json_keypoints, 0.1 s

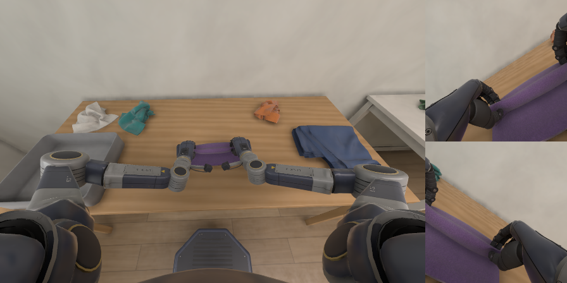R 525 -103 845, 46 14 -88, 88 7 47, 9, tips 17 35 124, 22 59 126, 4 59 125, -13 55 122, -28 56 109. L 507 95 844, 48 -6 -88, -88 -6 -47, 8, tips 16 -37 123, 21 -60 126, 4 -60 125, -13 -56 122, -28 -57 109. Base. Head 0 52. Camera 109 0 1427, 62 0 -79, 0 -100 0
{"right": {"points": [469.8, -119.7, 949.8, 512.7, -103.7, 838.0, 537.7, -101.6, 851.5], "thumb": [16.9, 35.1, 123.8], "index": [21.5, 58.5, 125.5], "middle": [4.3, 58.8, 125.1], "ring": [-12.6, 55.1, 122.2], "little": [-28.0, 56.1, 109.2]}, "left": {"points": [449.5, 103.1, 948.9, 494.6, 94.4, 837.2, 519.1, 96.2, 850.5], "thumb": [16.4, -37.2, 123.3], "index": [21.1, -60.4, 125.5], "middle": [4.0, -59.9, 125.4], "ring": [-12.6, -55.9, 121.6], "little": [-27.6, -57.2, 109.4]}, "base": [0.0, 0.0, 0.000], "head": [-0.002, 0.902]}

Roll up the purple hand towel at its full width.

{"right": {"points": [478.8, -119.9, 958.0, 507.4, -106.1, 840.9, 540.2, -103.2, 854.7], "thumb": [14.9, 30.6, 123.8], "index": [21.0, 63.2, 125.0], "middle": [4.3, 63.5, 125.1], "ring": [-12.6, 63.9, 121.7], "little": [-27.5, 63.4, 109.2]}, "left": {"points": [458.5, 104.5, 956.4, 489.0, 95.5, 839.3, 521.9, 97.7, 853.2], "thumb": [14.9, -30.1, 124.3], "index": [21.0, -63.6, 125.6], "middle": [4.0, -63.6, 125.4], "ring": [-12.7, -64.1, 121.6], "little": [-27.7, -65.0, 109.4]}, "base": [0.1, 0.0, 0.000], "head": [0.000, 0.902]}
